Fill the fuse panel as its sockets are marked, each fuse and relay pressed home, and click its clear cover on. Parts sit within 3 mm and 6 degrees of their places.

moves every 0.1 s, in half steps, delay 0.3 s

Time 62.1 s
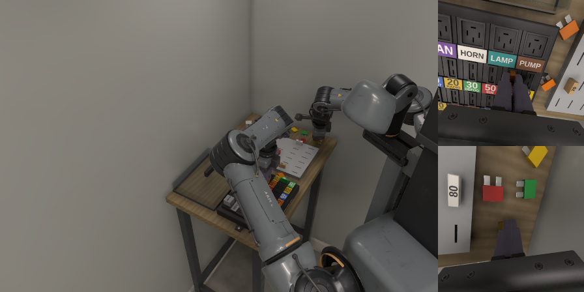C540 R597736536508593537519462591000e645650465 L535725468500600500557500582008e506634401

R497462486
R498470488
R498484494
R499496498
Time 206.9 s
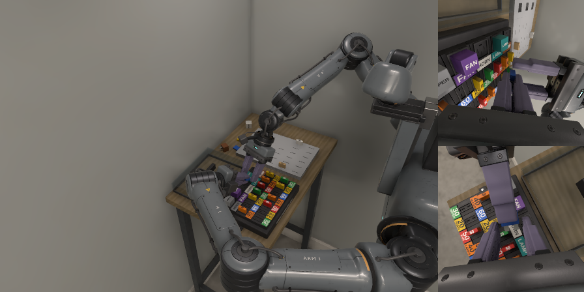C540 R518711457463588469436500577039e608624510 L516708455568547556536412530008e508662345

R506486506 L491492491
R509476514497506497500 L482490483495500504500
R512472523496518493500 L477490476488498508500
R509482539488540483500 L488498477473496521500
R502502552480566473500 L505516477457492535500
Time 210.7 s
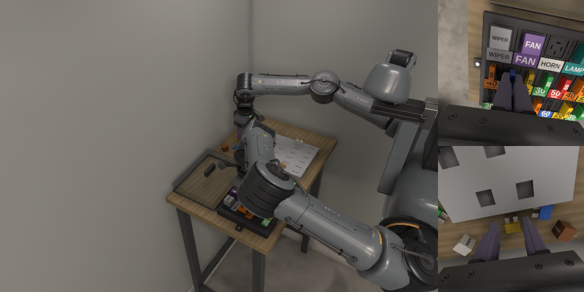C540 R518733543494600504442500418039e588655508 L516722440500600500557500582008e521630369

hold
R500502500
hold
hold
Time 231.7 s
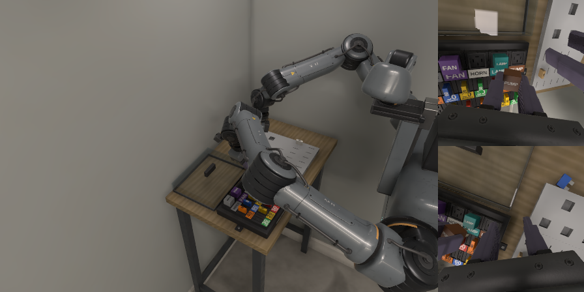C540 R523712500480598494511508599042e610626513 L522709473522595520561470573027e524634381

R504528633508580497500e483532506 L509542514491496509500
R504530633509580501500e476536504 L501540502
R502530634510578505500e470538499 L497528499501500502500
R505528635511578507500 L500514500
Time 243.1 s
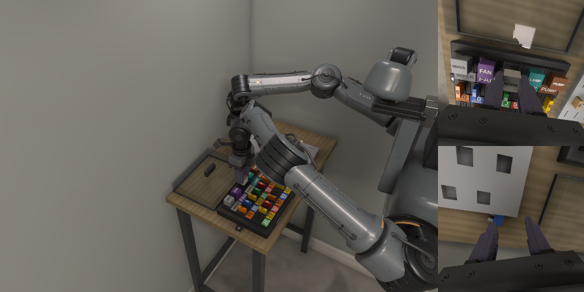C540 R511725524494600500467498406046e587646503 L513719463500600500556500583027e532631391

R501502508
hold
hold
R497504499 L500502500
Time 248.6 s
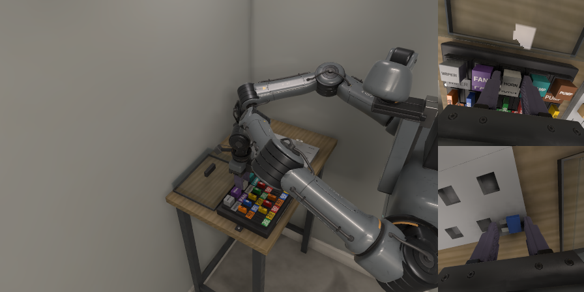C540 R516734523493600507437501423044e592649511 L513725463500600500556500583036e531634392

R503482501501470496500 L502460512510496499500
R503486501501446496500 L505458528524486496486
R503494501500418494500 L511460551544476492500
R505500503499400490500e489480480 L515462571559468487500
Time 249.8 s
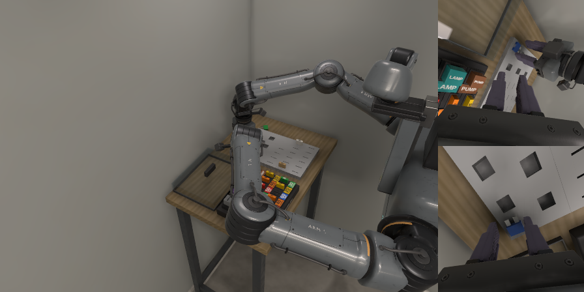C540 R518730524499600500559500419044e589644506 L519705488508573568515432572022e512650365

hold
R500502500
hold
hold
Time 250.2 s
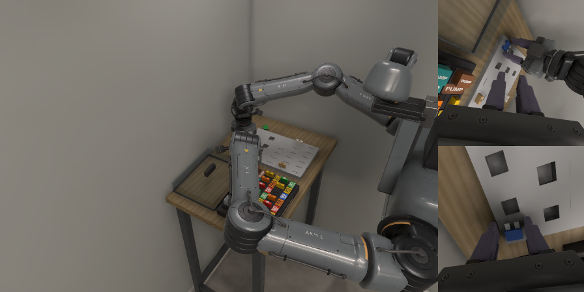C540 R518734524501600499576499435044e589646506 L519703491509564576507423564022e511653363

hold
hold
hold
hold
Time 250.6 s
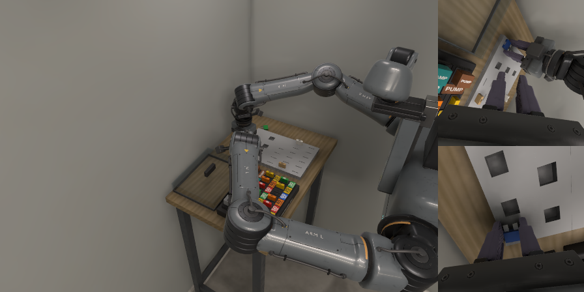C540 R518734524501600499576499435029e589647506 L519703491509564576507423564022e511653363

hold
R500490500
R499478498498500501500
R501464489492494501500
R502452480484484501500
R503450459465470508500
R505452439450458514500
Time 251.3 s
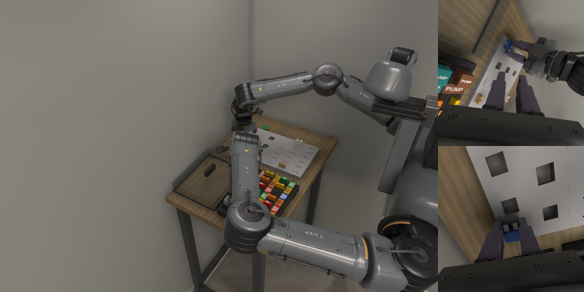C540 R518732524501600498576499435028e589645506 L519703491509564576507423564022e511653363

R508452430442452521500
R508452428439452526500
R507458439447460526500
R506468454461472521500
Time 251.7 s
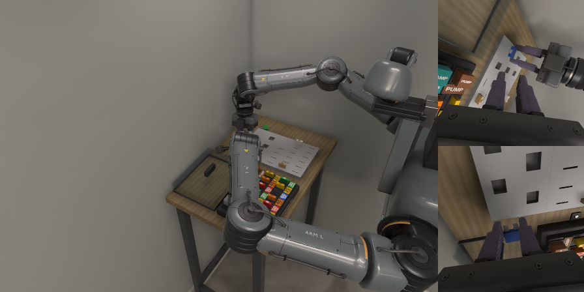C540 R518723517498598479586491450028e593642508 L519703491509564576507423564022e511653363

R504482473477484514500
R501494489489494506500
hold
R500500500500500500500
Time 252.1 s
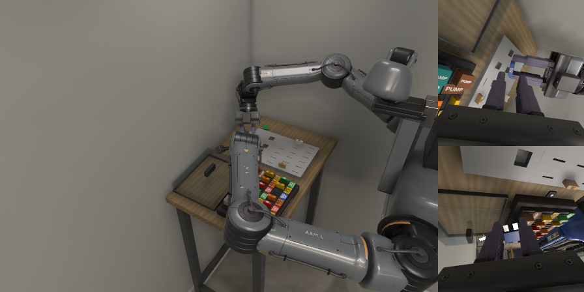C540 R520712502494579440599496486028e598643514 L519703491509564576507423564022e511653363

hold
hold
L500504506
L502510512
L503518522
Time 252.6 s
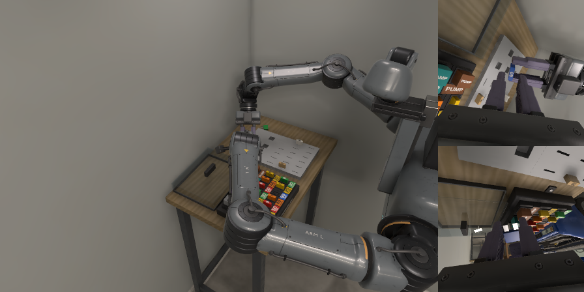C540 R520711501494576436599499488028e599644515 L519703491509564576507423564022e511653363

L503524528
L502520525
L501512516
L500506506
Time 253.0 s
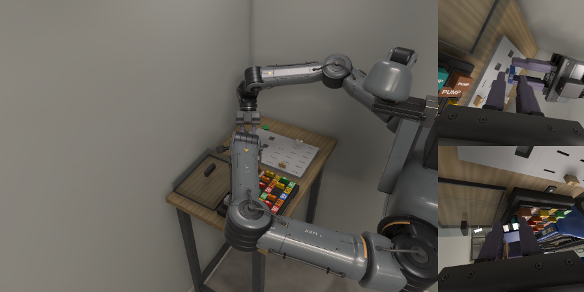C540 R520711501494576436599499488028e599644515 L519704493509564576507423564022e512654366

Le502492499
L500500500
L500500500501500502478
hold
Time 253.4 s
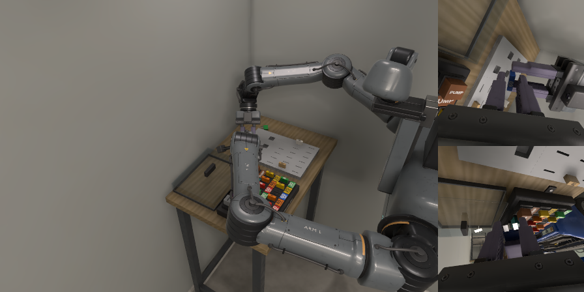C540 R520711501494577436599499488028e599644515 L520708498509564576507424564022e512656370

L500500500500500500500
hold
hold
hold
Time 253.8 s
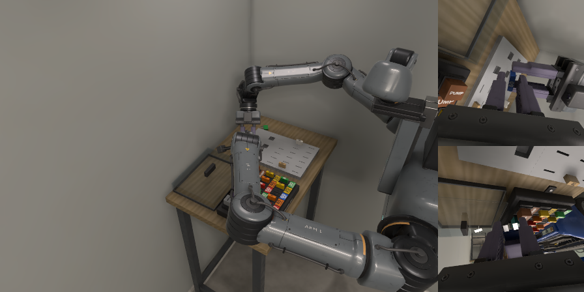C540 R520711501494577436599499488028e599644515 L520708498508564576507423564022e513655370

hold
hold
R500500500500500500511
hold
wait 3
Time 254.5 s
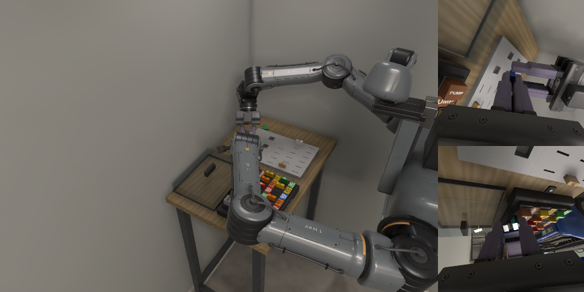C540 R520711501494577436599498488028e599644515 L520708498508564576507423564008e513655370

hold
R501496504 L499496496
R501488510 L499490490
R501478516 L502486474496502501500
R501468521 L508484455489504506500
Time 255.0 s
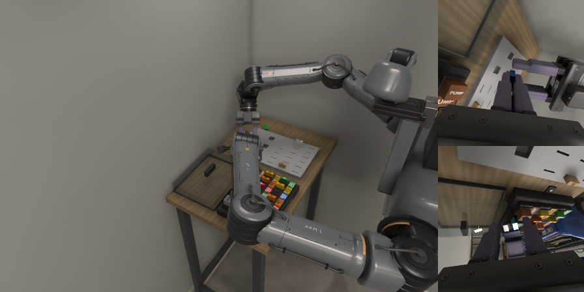C540 R520711501494577436599498488039e599644515 L520708498508564576507423564008e513655370

R500464519 L524494433473512513500
R501470510 L545514413453522522500
R501478504 L561530398439530526500
R501484502 L570534386429536528500
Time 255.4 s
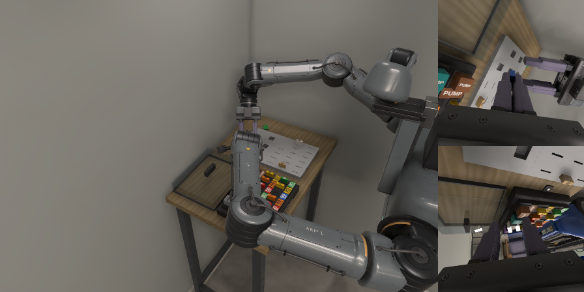C540 R521707504494576436599499488039e598641513 L520705492508567574510426566008e512652366

R500488500 L565534384430536523500e558420561
L558530394434534516500
L545532420448526509500
L527534455470516506500
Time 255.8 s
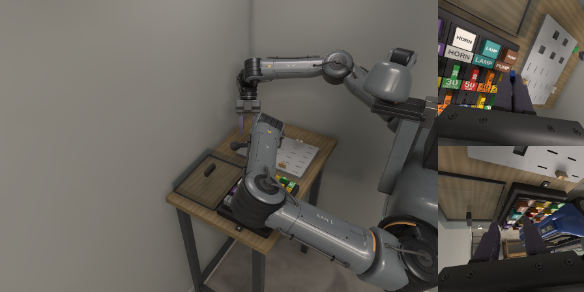C540 R521701506494576436599498488039e597638511 L533710471505592538537463585008e519635371

L510532480486508503500
L504524492
L502516499
hold
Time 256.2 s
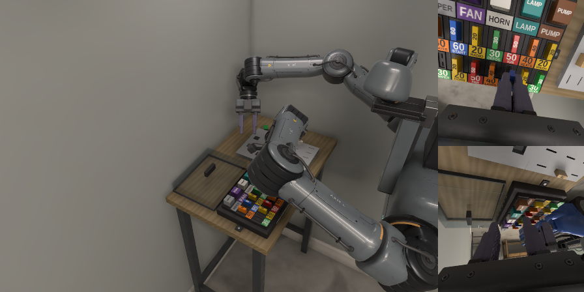C540 R521701506494577436599498489039e597637511 L541716454500600504554497584008e528627381

hold
hold
L498500501
L498502501
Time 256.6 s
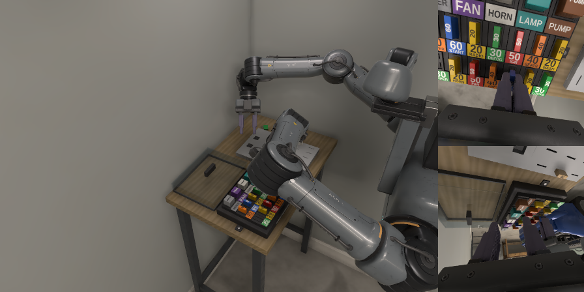C540 R521701506494576436599498488039e597637511 L542721452500600500556500583008e528629383

L498504501
L500506500
L500510500
L500514500
L500512500
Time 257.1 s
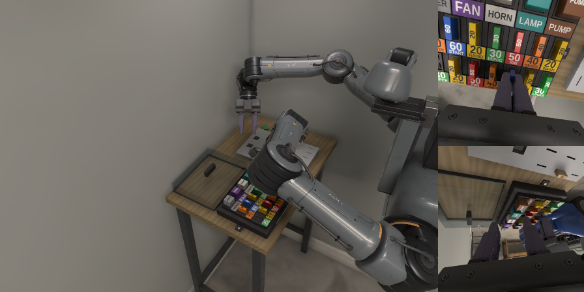C540 R521701506494576436599498488039e597637511 L542721453500600500556500583008e527629383

L500510500
L500508500
hold
hold
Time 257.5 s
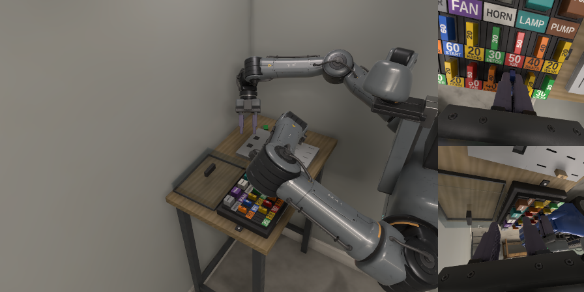C540 R521701506494576436599498488039e597637511 L542723453500600500556500583008e527631383

L500510500
L500516500
L500522500
L500526500
L500524500
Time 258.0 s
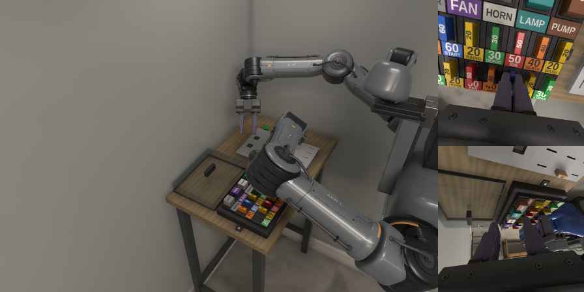C540 R521701506494576436599498488039e597637511 L542724453500600500556500583008e527631383

hold
L500518500
L500512500
L500504500
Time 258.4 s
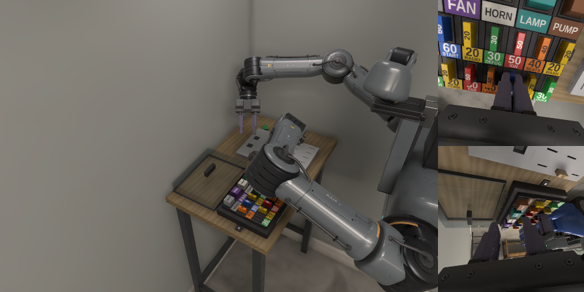C540 R520701506494576436599499488039e597637511 L542725453501600500556500583008e527632384

L500498500
L500496500
hold
hold
L500500500
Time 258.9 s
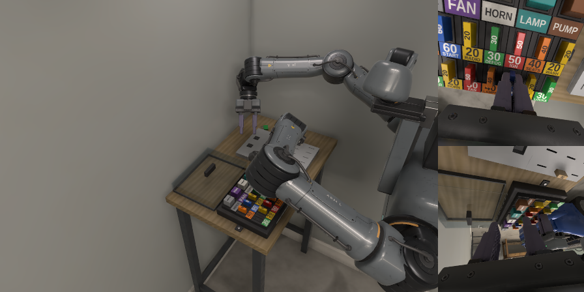C540 R521701506494576436599498488039e597637511 L542725453500600500556500583008e527632384

R500500500
hold
hold
L500500500500500500511
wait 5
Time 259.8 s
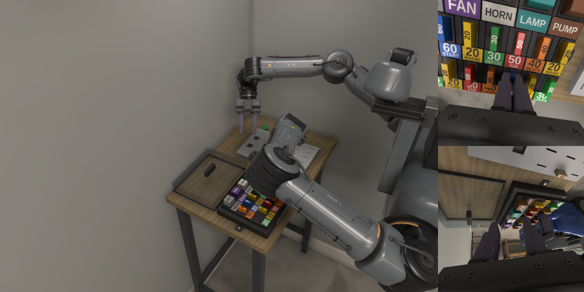C540 R521701506494576436599498488039e597637511 L542725453500600500556500583008e527632384

L500496500
L500486500
L500472500
L500460500
L500456500
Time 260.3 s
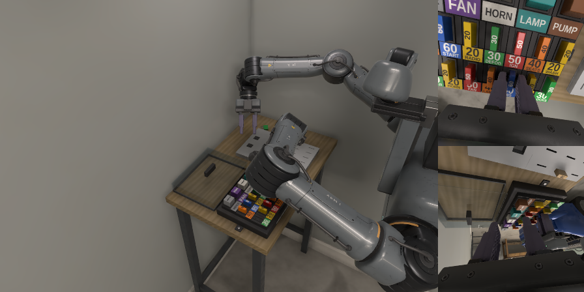C540 R521701506494576436599498488039e597637511 L542725453500600500556500583019e527632383

L500464500
L500474500
L500482500e511482496
L500488500e514480497
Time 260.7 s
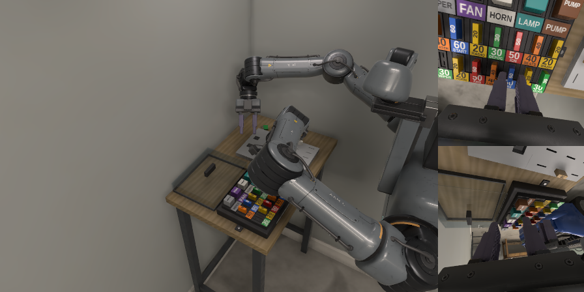C540 R521701506494576436599498488039e597637511 L542718453500600500556500583019e528628382

Le510484499
hold
hold
L500500500
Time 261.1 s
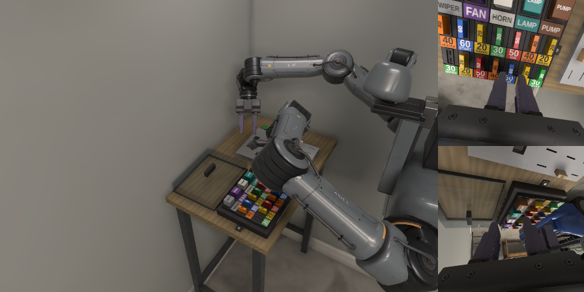C540 R521701506494576436599498488039e597637511 L542713453500600500556500583019e530624381

hold
hold
B501503502
B502513508
B504529518
